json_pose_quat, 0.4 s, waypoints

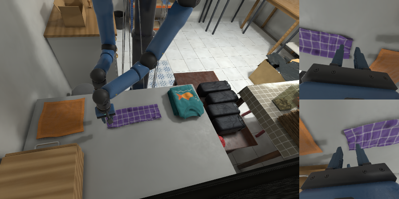R 434 -181 107, 25 8 -97, -35 94 -1, 39. L 519 -145 109, -1 2 -100, 36 -93 -2, 31. Base. Camera 921 42 900, -59 5 -81, -6 99 10
{"right": {"position": [0.434, -0.181, 0.107], "rotation": [0.129, -0.176, 0.976, 0.019], "gripper": 0.039}, "left": {"position": [0.519, -0.145, 0.109], "rotation": [0.009, -0.983, -0.181, 0.001], "gripper": 0.031}, "base": [0.000, 0.000, 0.000]}

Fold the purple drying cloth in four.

{"right": {"position": [0.433, -0.181, 0.055], "rotation": [0.129, -0.177, 0.976, 0.020]}, "left": {"position": [0.519, -0.150, 0.056], "rotation": [0.008, -0.987, -0.162, -0.002]}}
